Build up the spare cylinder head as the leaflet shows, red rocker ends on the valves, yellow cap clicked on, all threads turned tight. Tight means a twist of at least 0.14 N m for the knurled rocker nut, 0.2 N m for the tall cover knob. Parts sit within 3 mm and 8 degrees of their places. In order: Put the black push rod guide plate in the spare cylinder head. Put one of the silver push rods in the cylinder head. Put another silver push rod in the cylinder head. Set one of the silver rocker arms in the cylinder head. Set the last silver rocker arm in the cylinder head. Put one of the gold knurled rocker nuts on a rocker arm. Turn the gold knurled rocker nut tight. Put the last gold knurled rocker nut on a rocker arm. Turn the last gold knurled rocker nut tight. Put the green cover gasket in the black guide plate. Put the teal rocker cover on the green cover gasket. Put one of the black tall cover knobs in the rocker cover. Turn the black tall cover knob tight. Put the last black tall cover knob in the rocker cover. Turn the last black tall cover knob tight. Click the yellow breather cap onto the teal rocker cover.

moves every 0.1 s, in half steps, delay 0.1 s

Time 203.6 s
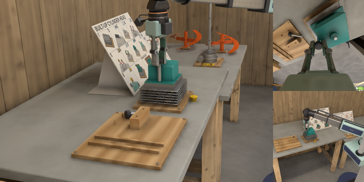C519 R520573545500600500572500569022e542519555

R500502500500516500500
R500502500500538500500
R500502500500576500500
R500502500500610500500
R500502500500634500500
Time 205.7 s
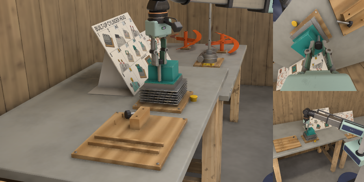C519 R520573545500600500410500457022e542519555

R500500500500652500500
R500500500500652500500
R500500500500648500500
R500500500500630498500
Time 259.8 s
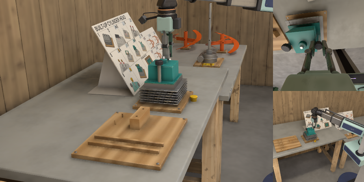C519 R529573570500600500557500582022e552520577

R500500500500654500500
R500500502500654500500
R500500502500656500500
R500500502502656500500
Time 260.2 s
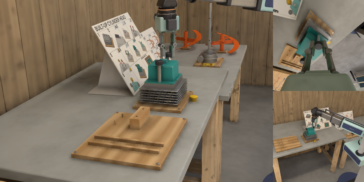C519 R529573569500600500599500514022e552520577

R502500502502656500500
R502500502502656500500
R502500502500656500500
R502500502500654500500
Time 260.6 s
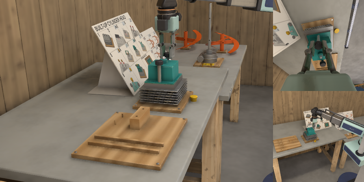C519 R529573570500600500577500436022e552520577

R502500502500654498500
R502500502500654498500
R504500500500656498500
R504500500500656498500
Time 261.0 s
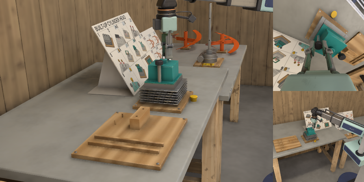C519 R528573570500600500504500400022e552520577

R504498500500656498500
R504498500500656498500
R502498500500656498500
R502498500500656500500
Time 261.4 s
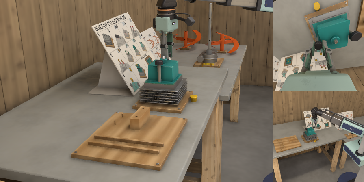C519 R528573570500600500429500430022e552520577

R502498500500654500500
R502498498500654500500
R502498498500654498500
R502498498500656500500
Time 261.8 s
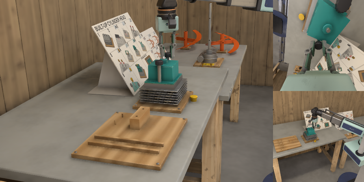C519 R529573570500600500400500506022e552520577

R502498498500652500500
R502498498500632500500
R500498498500606500510
R500498500500568500509
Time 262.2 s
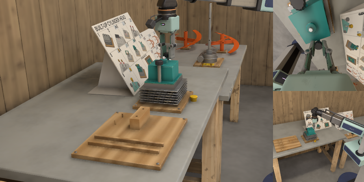C519 R529573570500600500433500574022e553520577

R500498500500538500500
hold
R500500500500502500500
R500502500500484500500
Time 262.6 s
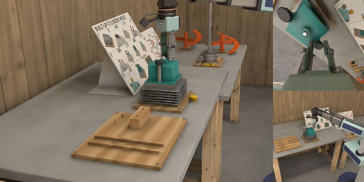C519 R529573570500600500451500587031e552520577

R500502500500462500500
R500502500500426498500
R500500500500390498500
R500500500500364500500
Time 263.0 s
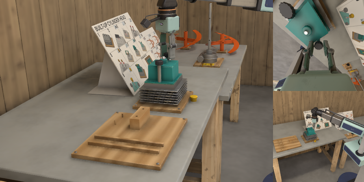C519 R529573570500600500432500573031e552520577

R500500500500352500500
R500500500498348500500
R500500500500346500500
R500500500500346500500
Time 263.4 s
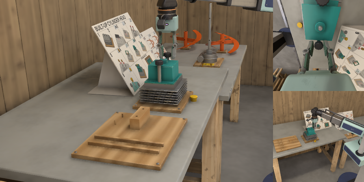C519 R529573570500600500400500504031e552520577

R500500500500344500500
R500500500500344500500
R500500500500344500500
R500500500500344500500
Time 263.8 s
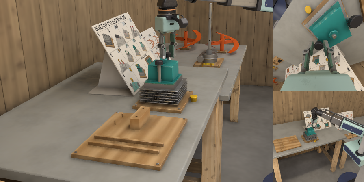C519 R529573570500600500430500429031e552520577

R500500500500346500500
R500500500500346498500
R500500500500346498500
R500500500500344500500
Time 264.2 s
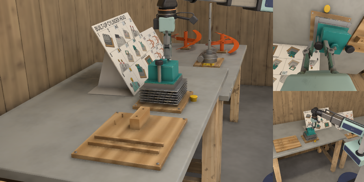C519 R529573570500600500495500400031e552520577

R500500500500344500500
R500500500500344500500
R500500500500344500500
R500500500500344500500
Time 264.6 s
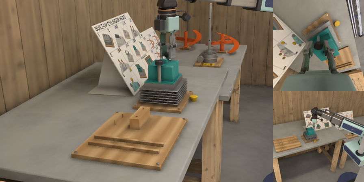C519 R529573570500600500578500437031e552520577

R500500500500346500500
R500500500500346500500
R500500500500346500500
R500500500500344500500
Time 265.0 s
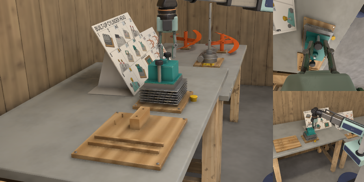C519 R529573570500600500599500515031e552520577

R500500500500344500500
R500500500500344500500
R500500500500348500500
R500500500500368500500
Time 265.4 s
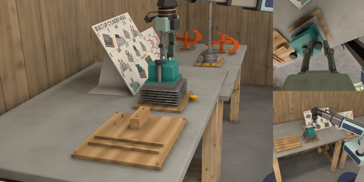C519 R529573570500600500555500584031e552520577

R500500500500394500500
R500500500500432498500
hold
hold
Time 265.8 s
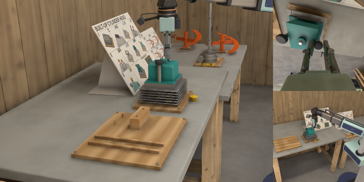C519 R529573570500600500503500600031e552520577

R500500500500496500469
hold
hold
hold
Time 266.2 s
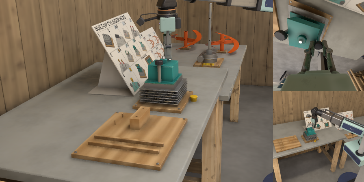C519 R529573570501600500500500600022e552520577

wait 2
R500500500500516500500
R500500500500538500500
R500500500500576500500
R500500500500610500500
